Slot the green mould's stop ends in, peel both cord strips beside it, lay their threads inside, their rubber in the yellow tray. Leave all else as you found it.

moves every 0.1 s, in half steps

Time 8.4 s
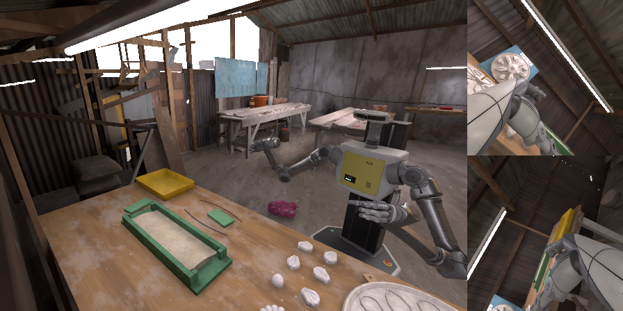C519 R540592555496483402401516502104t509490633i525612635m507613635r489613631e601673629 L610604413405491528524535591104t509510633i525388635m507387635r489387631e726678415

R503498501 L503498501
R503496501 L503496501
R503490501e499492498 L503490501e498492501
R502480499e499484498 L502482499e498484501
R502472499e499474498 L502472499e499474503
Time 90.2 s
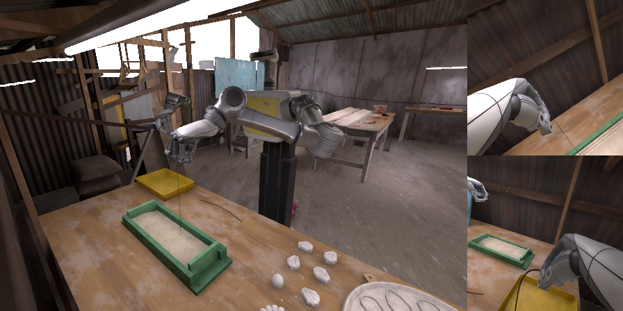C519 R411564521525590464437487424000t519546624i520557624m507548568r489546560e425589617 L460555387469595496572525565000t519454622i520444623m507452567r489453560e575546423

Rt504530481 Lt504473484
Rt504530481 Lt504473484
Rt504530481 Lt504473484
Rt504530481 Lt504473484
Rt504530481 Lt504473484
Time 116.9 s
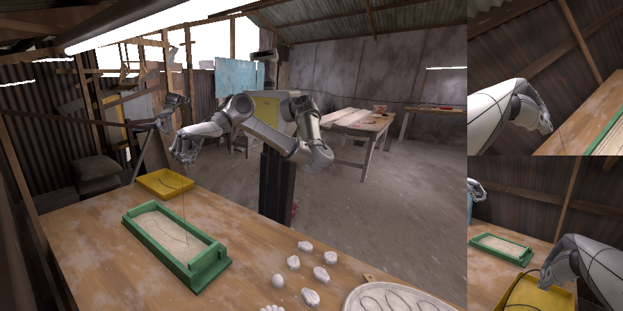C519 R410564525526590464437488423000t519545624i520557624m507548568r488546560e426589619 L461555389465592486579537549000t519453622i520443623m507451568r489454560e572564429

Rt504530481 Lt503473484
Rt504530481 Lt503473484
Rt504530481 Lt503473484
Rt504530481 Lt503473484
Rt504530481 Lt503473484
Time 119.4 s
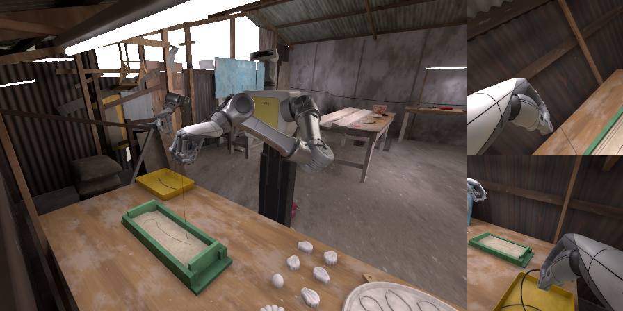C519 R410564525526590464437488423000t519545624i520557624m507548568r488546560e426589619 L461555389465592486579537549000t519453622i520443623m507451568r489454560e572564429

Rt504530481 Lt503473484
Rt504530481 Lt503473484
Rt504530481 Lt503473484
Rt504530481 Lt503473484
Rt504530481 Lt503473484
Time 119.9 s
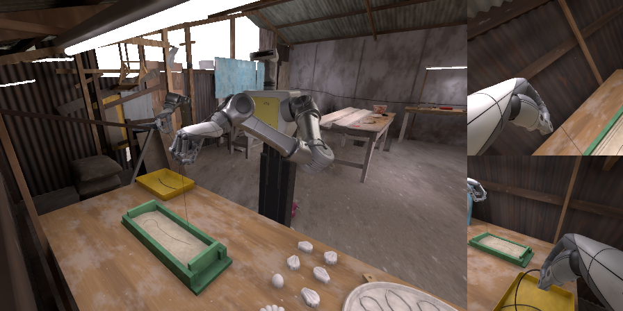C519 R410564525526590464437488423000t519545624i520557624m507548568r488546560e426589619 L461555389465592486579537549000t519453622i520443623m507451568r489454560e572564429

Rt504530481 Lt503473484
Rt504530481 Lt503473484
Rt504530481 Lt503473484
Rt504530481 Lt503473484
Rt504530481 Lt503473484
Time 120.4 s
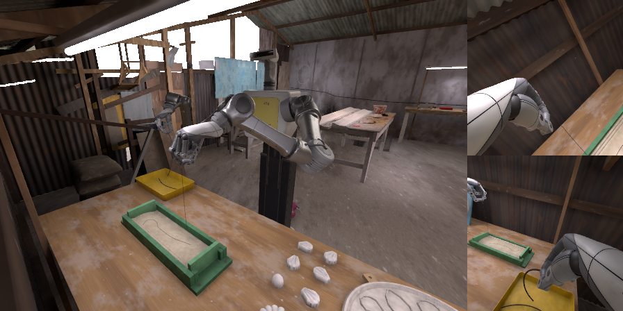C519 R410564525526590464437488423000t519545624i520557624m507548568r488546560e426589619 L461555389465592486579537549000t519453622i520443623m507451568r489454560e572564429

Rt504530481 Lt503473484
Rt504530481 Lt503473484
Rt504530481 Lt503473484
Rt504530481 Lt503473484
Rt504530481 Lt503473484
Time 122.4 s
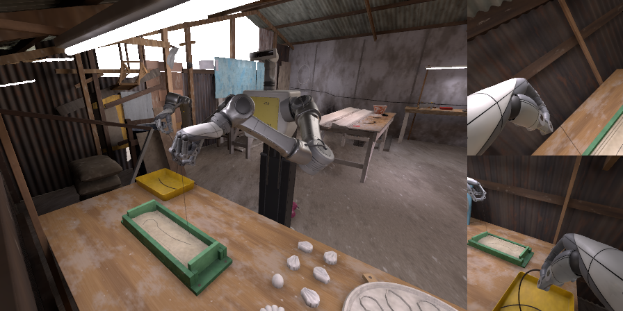C519 R410565524525590464437488423000t519545624i520557624m507548568r488546560e426590619 L461556389465592486579537549000t519453622i520443623m507451568r489454560e572564429

R511528477513510507500t504530481 L496550506503500501500t503473484
R513534469517512507500t504530481 L488566513504500500500t503473484
R509540469518514509500t504530481e493502465 L477572521511500499500t503473484
R502550472517514511500t504530481 L463572533516502501500t503473484
R490556485515512517500t504530481 L452568542521504501500t503473484
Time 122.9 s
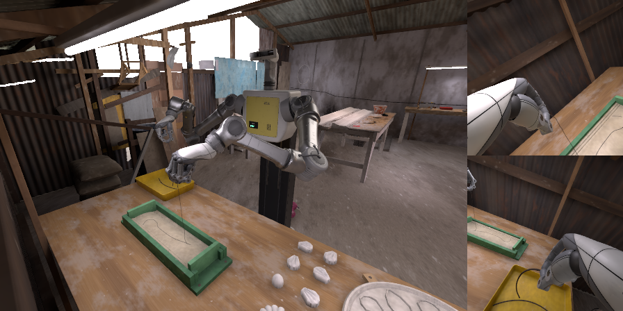C519 R411576517514596476429493430000t519545624i520557624m507548568r488546560e425590613 L455574394464593495579533552000t519453622i520443623m507451568r489454560e570573433

R473564505514510522500t504530481 L448568547522502500500t503473484
R458568524512506523500t504530481 L448566547524502499500t503473484
R453570531510504524500t504530481 L448566547524502499500t503473484
R453572531511506526500t504530481 L447566545524502499500t503473484
R456572532511506526500t504530481 L447568545522502500500t503473484
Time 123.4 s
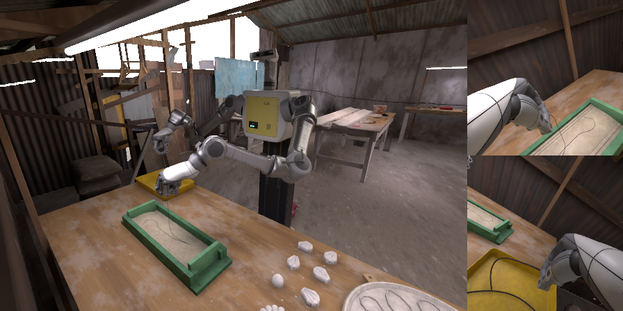C519 R398595523492599487427485433000t519545624i520557624m507548568r488546560e431594621 L440592407466593516580520556000t519453622i520443623m507451568r489454560e558579440

R457572535511506526500t504530481 L449568544522504500500t503473484
R461574538511506526500t504530481 L449568544522502500500t503473484
R466574540513508525500t504530481 L449566544522502500500t503473484
R470576542515508524500t504530481 L449568544522502500500t503473484
R475574540513506520500t504530481 L449568544522502500500t503473484
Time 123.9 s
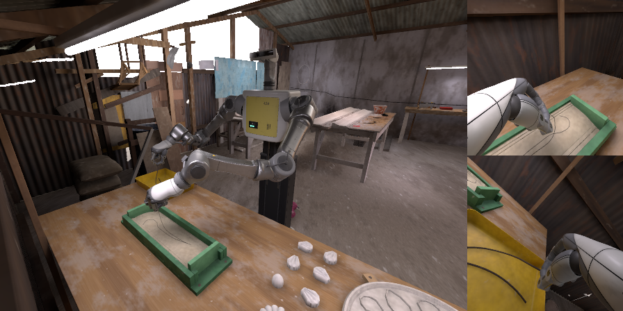C519 R387614534471596499427478435000t519545624i520557624m507548568r488546560e440599631 L426610419467587536582508556000t519453622i520443623m507451568r489454560e546582449

R481572532509506518500t504530481 L449568544522502500500t503473484
R489568526506504512500t504530481 L454564542521502501500t503473484
R497562520504502507500t504530481e527516513 L464558532513500500500t503473484
R503556514t504530481 L476550523507500501500t503473484
R505548511t504530481 L484540517t503473484
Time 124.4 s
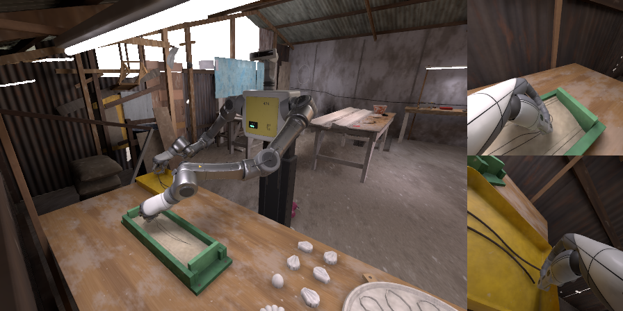C519 R385631540465593504428475436000t519545624i520557624m507548568r488546560e448603636 L415626428468582548583500556000t519453622i520443623m507451568r489454560e533581457

R506538508t504530481 L492530511t503473484
R505518504t504530481 L498514505t503473484
Rt504530481 Lt503473484
Rt504530481 Lt503473484
Rt504530481 Lt503473484
Rt504530481 Lt503473484
Rt504530481 Lt503473484
R502496499t504530481 L505496502t503473484
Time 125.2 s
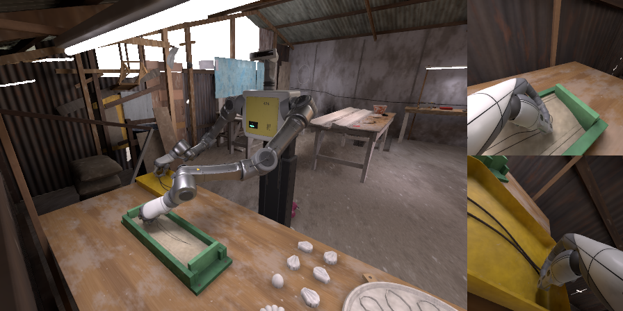C519 R385635541464593504428475436000t519545624i520557624m507548568r488546560e451605637 L414629429468582548583500556000t519453622i520443623m507451568r489454560e530581459

Rt504530481 Lt503473484
Rt504530481 Lt503473484
Rt504530481 Lt503473484
Rt504530481 Lt503473484
Rt504530481 Lt503474485
Rt503522487i505479485m500500502r501500502 Lt502481489i504519487m500500502r500501502
Rt500505495i501495495m500497504r501498506 Lt500497497i501504496m500503505r500502506
Rt499491499i499508499m500499507r501497508 Lt498511500i499491500m500501510r500503508
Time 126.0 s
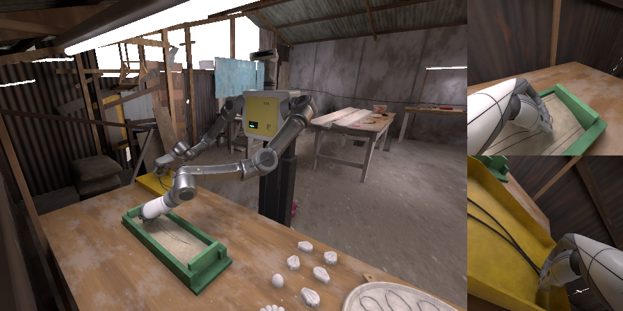C519 R385635540464593504428475436000t519545623i519557624m507547570r489545563e451605637 L414629429468582548583500556000t519454621i520443623m507452570r489455562e531581459

Rt498489499i498511500r500499506 Lt498513501i498489501m500501506r500503508
Rt498488500i498512501m500500504r500499506 Lt498513502i498489502m500500503r500501506
Rt499495500i499505500m499500502 Lt499505501i499496501m499500502
Ri500501500m499500502 Lr500499501
R503496501i500499500m500500502 L503494501m500500502
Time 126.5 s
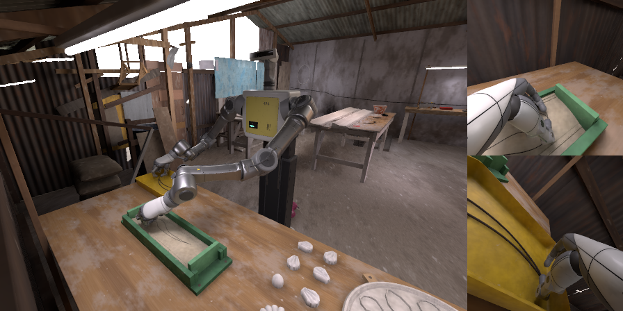C519 R385635540464593504428475436008t517533622i518568624m506547577r489543572e451605637 L414629429468582548583500556008t517467623i518432624m506453578r489457571e531581459

R503484501m500500502 L504476500m500500503
R502470499t500498500i500502500m500500503 L509456500t500501500i500499500
R504454491499498498500t499495500i499505500 L538446499498494501500t499504500i499496500e551522472
R510444479497496495500t499494500i499505500m500501502 L573448498497490504500t499506500i499495500
R514440461493494490500 L604456496497486504500m500499500
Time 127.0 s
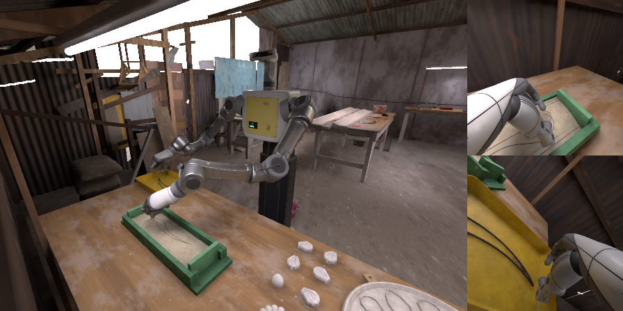C519 R386626537467594501428476435015t516529622i517573624m507547580r489543572e447603636 L424618429464582544580502560014t516471623i517427624m507453580r489457571e541586454

R519442445488492486500 L614460494498486505500i500498499
R520444438486492482500 L614462495498486505500
R519444436488492481500e457484450 L614462495498486505500
R519444436488490481500 L614462495497484504500
R519444436486490482500 L614464495497484504500
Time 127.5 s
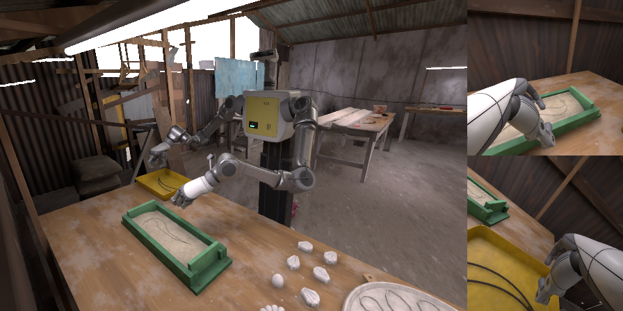C519 R391612521482598489430480432017t516527622i517574624m507547580r489543572e438600626 L452608427455582535570508571017t516473623i518426623m507453580r489457571e569600453

R519446436486490482500 L616464495497486504500
R520446438486490482500 L615464493497486504500
R519448441487492484500 L612464495497486504500
R517454446490492485500 L607464495496486505500
R512464458492494488500 L589470497497490504500
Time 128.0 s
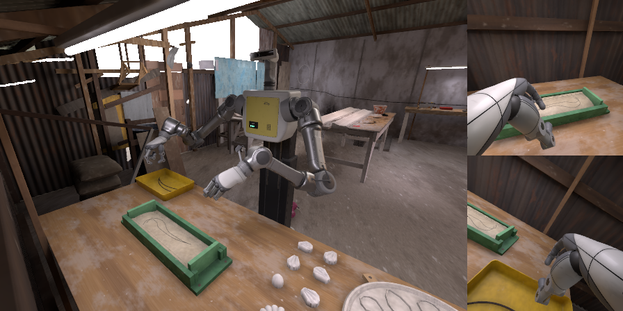C519 R396600505498598478432483428017t516527622i517574624m507547580r489543572e431597612 L479599425447581525559514579017t516473623i518426623m507453580r489457571e593605456

R508474471494496492500 L564480499499492503500
R506484486495498496500 L538488499
R504492494
L504496500500500500500
L503498501
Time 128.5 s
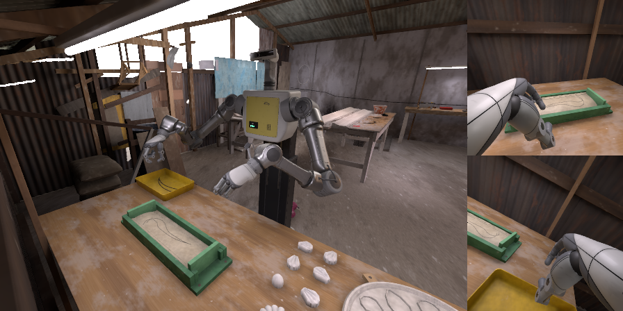C519 R397597502501597476433483428017t516527622i517574624m507547580r489543572e429596608 L486597425446581524557514581017t516473623i518426623m507453580r489457571e601606457

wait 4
R501498502
L500500500
hold
hold
hold
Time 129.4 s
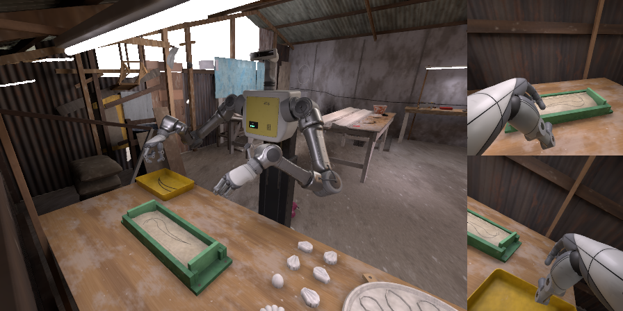C519 R397597502501597476433483428017t516527622i517574624m507547580r489543572e429596608 L486598424446581524557514581017t516473623i518426623m507453580r489457571e601606458

hold
hold
hold
hold
hold
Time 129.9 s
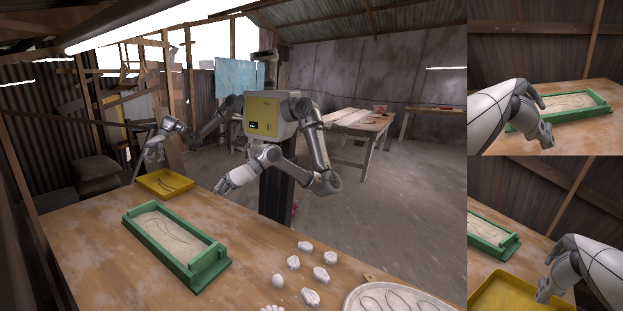C519 R397597502501597476433483428017t516527622i517574624m507547580r489543572e429596608 L486598424446581524557514581017t516473623i518426623m507453580r489457571e601606458

done
